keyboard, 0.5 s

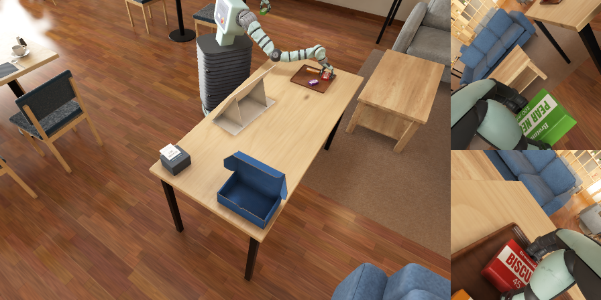R 725 1175 1718, 0 100 0, 91 0 -42, 48, tips 13 7 105, 18 67 105, 3 67 105. L 339 1040 2497, 0 100 0, -86 0 51, 43, tips 13 -5 104, 18 -60 105, 3 -61 105. Base. Camera 1195, 0 76 65, 100 1 0

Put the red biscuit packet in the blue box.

R> a15 r46 w22 q5 x16 thumb 0 4 -1 index 0 -4 -1 middle 0 -3 0 L> x15
